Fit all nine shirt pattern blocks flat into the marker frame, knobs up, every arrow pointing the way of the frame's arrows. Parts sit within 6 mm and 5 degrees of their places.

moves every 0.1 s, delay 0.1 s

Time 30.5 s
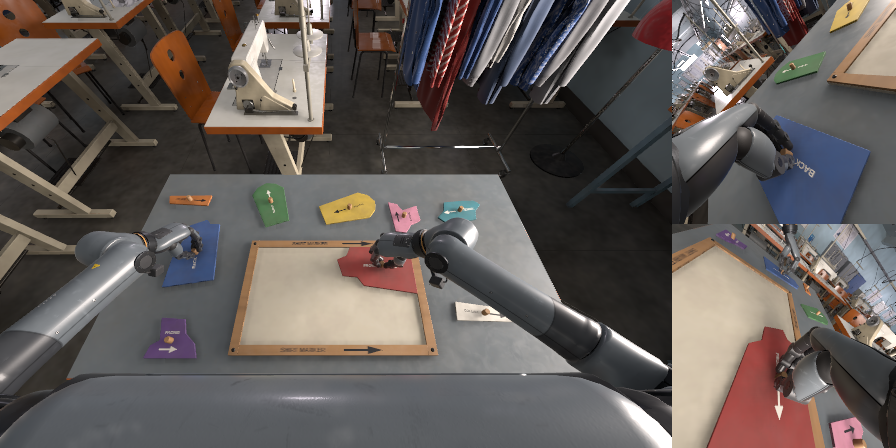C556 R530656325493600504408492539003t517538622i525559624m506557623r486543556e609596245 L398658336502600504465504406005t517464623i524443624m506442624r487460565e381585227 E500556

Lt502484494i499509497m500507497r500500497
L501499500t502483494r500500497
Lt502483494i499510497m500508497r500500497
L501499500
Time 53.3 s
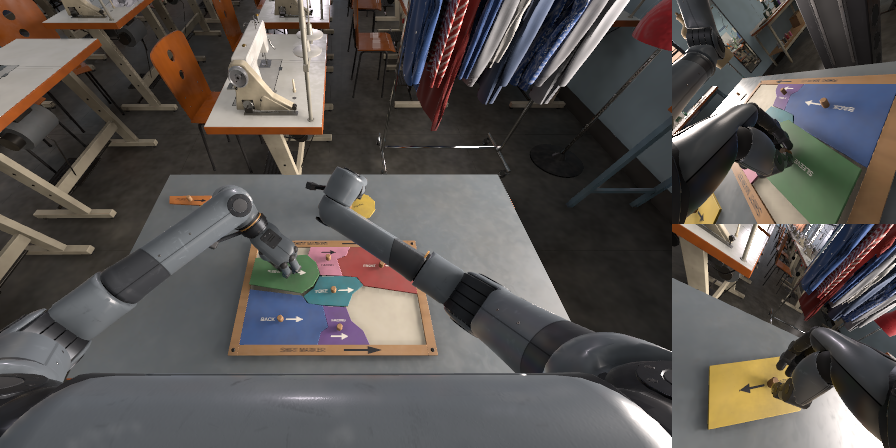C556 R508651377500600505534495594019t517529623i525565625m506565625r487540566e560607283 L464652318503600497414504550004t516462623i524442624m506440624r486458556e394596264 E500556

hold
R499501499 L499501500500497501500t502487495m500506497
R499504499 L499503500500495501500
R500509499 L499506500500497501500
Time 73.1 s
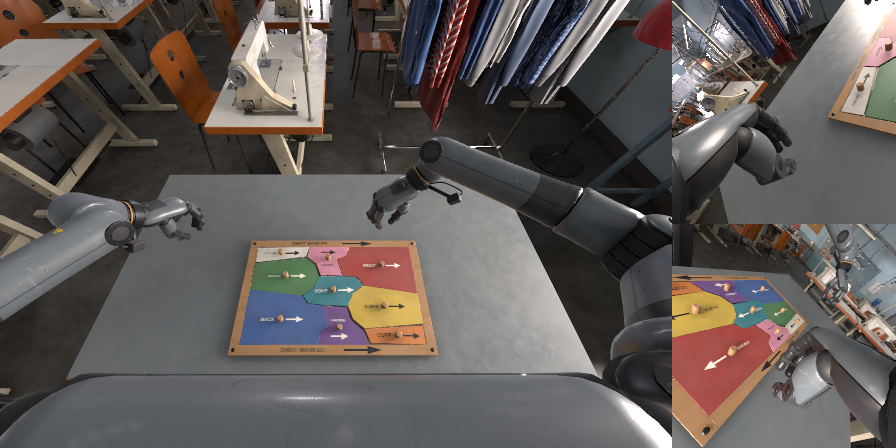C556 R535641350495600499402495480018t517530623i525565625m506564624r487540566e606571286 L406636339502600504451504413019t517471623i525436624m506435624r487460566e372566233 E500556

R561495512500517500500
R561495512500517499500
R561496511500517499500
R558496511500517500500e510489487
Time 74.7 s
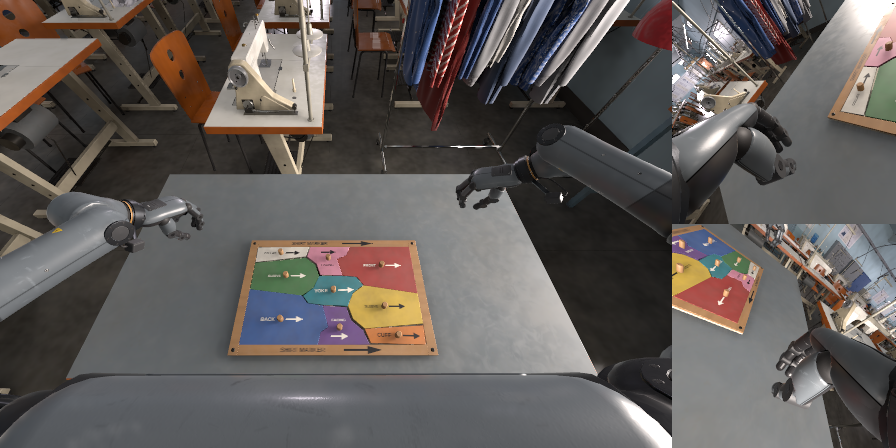C556 R591636361496600502406496535018t517530623i525565625m506564624r487540566e619561271 L406636339502600504451504413019t517471623i525436624m506435624r487460566e372565233 E500556

hold
hold
hold
hold
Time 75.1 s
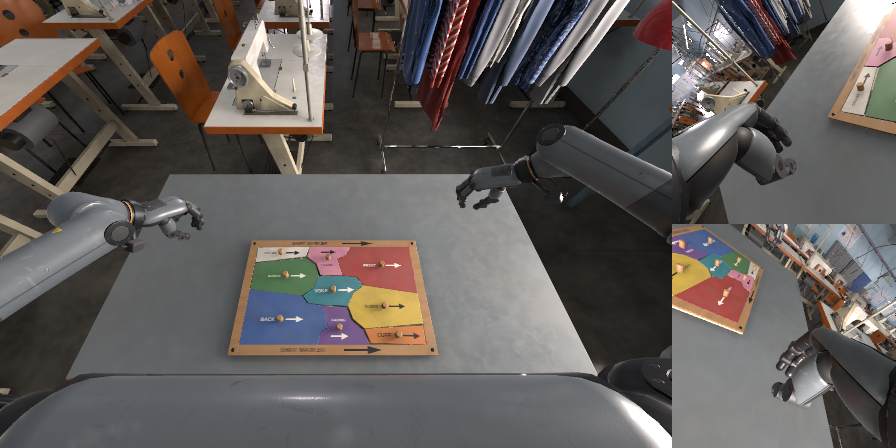C556 R591636361496600502406496535018t517530623i525565625m506564624r487540566e619561271 L406636339502600504451504413019t517471623i525436624m506435624r487460566e372565233 E500556

done
